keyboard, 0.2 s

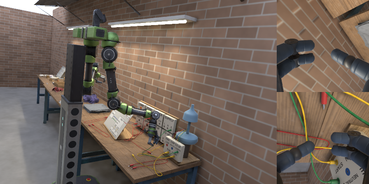R 223 710 1556, 29 96 2, 55 -18 82, 24, tips 0 -21 129, 12 20 130, -12 20 130. L -355 388 2360, 64 66 39, -77 55 34, 24, tips 0 21 130, 12 -20 131, -12 -20 131. Base. Camera 808, 2 19 98, 99 -13 0

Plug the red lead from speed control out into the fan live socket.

R> d5 f19 w14 j5 L> d1 s1
